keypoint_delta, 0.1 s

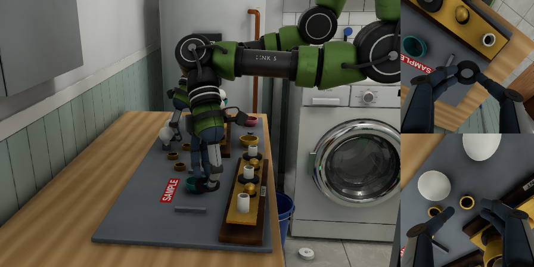R -47 407 1169, 0 100 0, 68 0 73, 46, tips 0 -32 145, 12 31 146, -12 31 146. L 9 345 730, -1 100 3, 31 4 -95, 32, tips 0 24 145, 12 -25 146, -12 -25 146. Base. Camera 470, 0 33 94, 100 1 0

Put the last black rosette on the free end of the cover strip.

R499500500498501497504501504t500500500i500500500m500500500 L548501495494499505512502480t500492498i500507498m500507498
